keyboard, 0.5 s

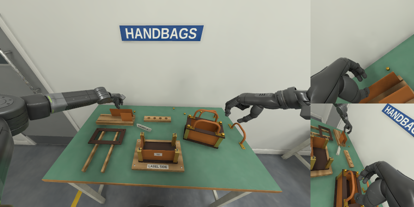R 329 307 309, -12 98 13, -66 -18 73, 31, tips 15 23 125, 24 70 126, 6 69 125, -10 40 66, -21 39 59. L -257 469 583, 1 99 17, -5 17 -99, 22, tips 15 -28 124, 24 -65 125, 6 -65 125, -10 -40 66, -22 -39 59. Base. Camera 1408, 0 61 79, 100 0 0

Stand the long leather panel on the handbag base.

L> a1 f31 w1
